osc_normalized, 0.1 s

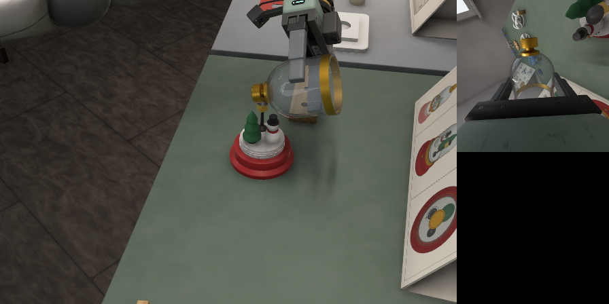R 612 285 179, 8 -90 -44, 28 44 -85, 81. Camera 643 -350 633, -17 72 -67, 98 20 -2

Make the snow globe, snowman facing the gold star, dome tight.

[-0.027, 0.007, 0.018, -0.107, 0.167, 0.099, -0.30]
